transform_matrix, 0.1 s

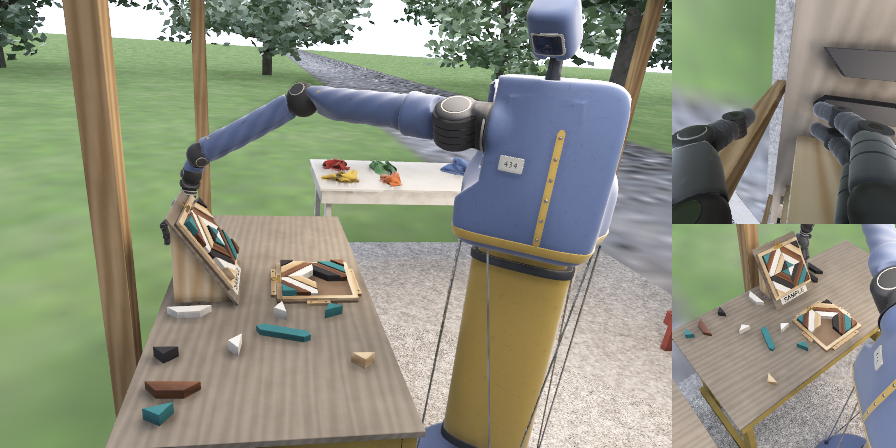R 285 -1173 917, 23 -4 -97, -63 76 -17, 75, tips 0 -49 177, 15 48 178, -15 48 178. Base. Camera 1479 120 1659, -83 -44 -35, -49 87 6
matrix: -0.745 -0.628 0.225 0.285 -0.651 0.759 -0.036 -1.173 -0.148 -0.173 -0.974 0.917; gripper: 0.075; thumb: 0.000 -0.049 0.177; index: 0.015 0.048 0.178; middle: -0.015 0.048 0.178
base: 0.000 0.000 0.000

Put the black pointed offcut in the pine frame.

matrix: -0.756 -0.613 0.228 0.297 -0.639 0.767 -0.058 -1.186 -0.140 -0.190 -0.972 0.912
